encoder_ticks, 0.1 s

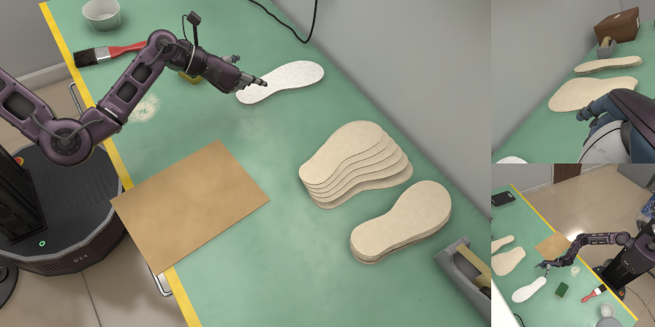R joints 30 49 -25 101 1 -70 132, 607 -373 119, 85 13 -50, 13 -99 -3, 61, tips 13 -11 103, 13 89 104, 5 37 63, -9 34 56, -18 33 50. Torso joints 552. Camera 270 -912 729, 28 46 -84, 86 -50 2
2384,2606,1768,3202,2063,1247,3552,61,13,-11,103,13,89,104,5,37,63,-9,34,56,-18,33,50,552

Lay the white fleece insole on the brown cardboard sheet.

2468,2507,1710,3068,2015,1233,3514,61,13,-10,103,13,89,104,5,36,63,-9,34,55,-17,32,50,552
